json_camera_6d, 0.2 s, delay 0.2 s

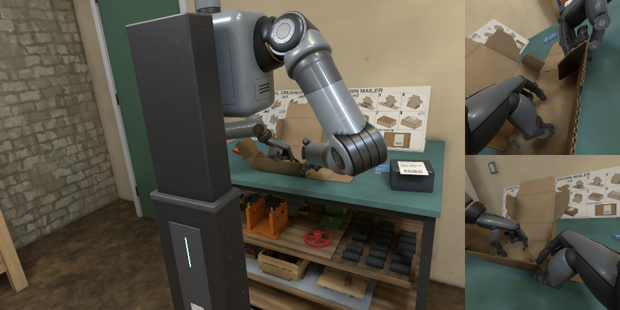R 277 54 1191, -46 58 67, 55 -40 73, 5, tips 16 30 123, 25 58 124, 6 45 65, -13 42 57. L 211 44 1317, 11 95 30, -98 16 -15, 33, tips 16 -13 123, 27 -81 125, 6 -44 74, -13 -41 65. Base. Camera 482, -10 -95 -30
{"right": {"position": [0.277, 0.054, 1.191], "rotation": [-0.692, -0.709, 0.135, 0.552, -0.400, 0.731], "gripper": 0.005, "thumb": [0.016, 0.030, 0.123], "index": [0.025, 0.058, 0.124], "middle": [0.006, 0.045, 0.065], "ring": [-0.013, 0.042, 0.057]}, "left": {"position": [0.211, 0.044, 1.317], "rotation": [0.187, 0.275, -0.943, -0.976, 0.158, -0.147], "gripper": 0.033, "thumb": [0.016, -0.013, 0.123], "index": [0.027, -0.081, 0.125], "middle": [0.006, -0.044, 0.074], "ring": [-0.013, -0.041, 0.065]}, "base": [0.000, 0.000, 0.000]}

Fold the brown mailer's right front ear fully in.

{"right": {"position": [0.302, 0.057, 1.173], "rotation": [-0.691, -0.710, 0.135, 0.552, -0.398, 0.733], "gripper": 0.039, "thumb": [0.017, 0.006, 0.123], "index": [0.027, 0.085, 0.124], "middle": [0.006, 0.043, 0.074], "ring": [-0.013, 0.040, 0.065]}, "left": {"position": [0.208, 0.060, 1.322], "rotation": [0.189, 0.277, -0.942, -0.978, 0.141, -0.155], "gripper": 0.034, "thumb": [0.017, -0.013, 0.123], "index": [0.027, -0.081, 0.125], "middle": [0.006, -0.044, 0.074], "ring": [-0.013, -0.041, 0.065]}, "base": [0.000, 0.000, -0.001]}
